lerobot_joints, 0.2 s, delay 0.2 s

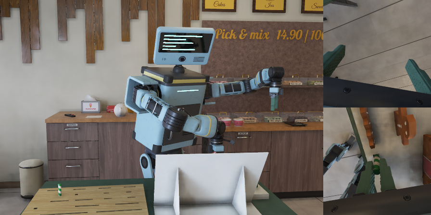R joints 89 15 -103 107 -109 78 41, 341 -8 868, 0 0 -100, 82 -58 0, 11. L joints 111 72 -78 102 97 -108 52, 415 431 1151, 0 -1 -100, -35 94 0, 110. Torso joints 494. Base. Camera 1323 -1241 1367, -75 65 -12, 66 76 0
{"right_j1.pos": 88.7, "right_j2.pos": 14.8, "right_j3.pos": -103.1, "right_j4.pos": 106.7, "right_j5.pos": -108.6, "right_j6.pos": 78.3, "right_j7.pos": 40.8, "right_grip.pos": 10, "left_j1.pos": 110.7, "left_j2.pos": 72.1, "left_j3.pos": -77.7, "left_j4.pos": 102.3, "left_j5.pos": 97.1, "left_j6.pos": -108.3, "left_j7.pos": 52.4, "left_grip.pos": 100, "t1.pos": 494.0, "forward.pos": 0.0, "left.pos": 0.0, "turn_left.pos": 0.0}

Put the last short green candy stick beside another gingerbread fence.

{"right_j1.pos": 88.4, "right_j2.pos": 14.7, "right_j3.pos": -103.4, "right_j4.pos": 106.6, "right_j5.pos": -109.4, "right_j6.pos": 78.1, "right_j7.pos": 41.1, "right_grip.pos": 20, "left_j1.pos": 110.7, "left_j2.pos": 72.1, "left_j3.pos": -77.7, "left_j4.pos": 102.3, "left_j5.pos": 97.1, "left_j6.pos": -108.3, "left_j7.pos": 52.4, "left_grip.pos": 100, "t1.pos": 494.0, "forward.pos": -0.1, "left.pos": -0.1, "turn_left.pos": 0.0}
